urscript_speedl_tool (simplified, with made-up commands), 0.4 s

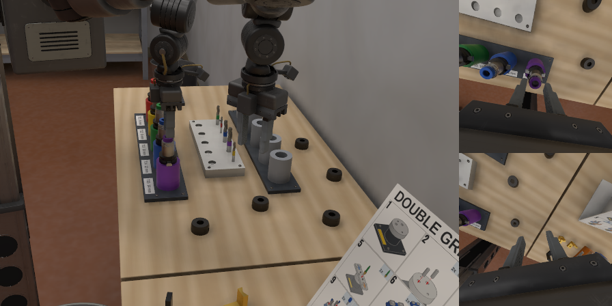R 75 477 938, 0 100 0, 80 0 -61, 43. L -117 565 1162, 0 100 0, 21 0 -98, 34. Base. Camera 738, 3 47 88, 100 -6 0

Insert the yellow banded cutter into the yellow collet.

right: speedl(in_tool([0.000, 0.000, 0.000, 0.00, 0.00, 0.00]), a=5)
right: rq_move(155)
left: speedl(in_tool([0.195, -0.083, 0.014, 0.00, 0.00, 0.00]), a=5)
left: rq_move(190)
set_base([0.000, 0.000, 0.000])
